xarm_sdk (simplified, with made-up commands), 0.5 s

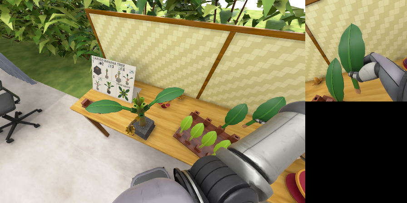R 209 -637 260, 82 39 -41, 43 -90 0, 5, tips 13 29 105, 18 48 106, 4 46 105, -11 43 102. Base. Camera 121 -25 743, 59 -18 -79, -29 -96 0
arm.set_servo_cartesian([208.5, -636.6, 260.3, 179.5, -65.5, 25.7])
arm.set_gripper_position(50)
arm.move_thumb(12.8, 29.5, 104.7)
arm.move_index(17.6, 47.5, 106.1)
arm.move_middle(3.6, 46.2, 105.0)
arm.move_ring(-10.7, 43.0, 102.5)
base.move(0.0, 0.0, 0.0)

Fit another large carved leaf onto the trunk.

arm.set_servo_cartesian([321.3, -648.1, 307.7, 147.4, -61.2, 37.7])
arm.set_gripper_position(0)
arm.move_thumb(12.6, 34.1, 103.6)
arm.move_index(17.6, 44.8, 105.5)
arm.move_middle(3.6, 45.6, 104.7)
arm.move_ring(-10.9, 42.2, 102.1)
base.move(0.0, 0.1, 0.0)
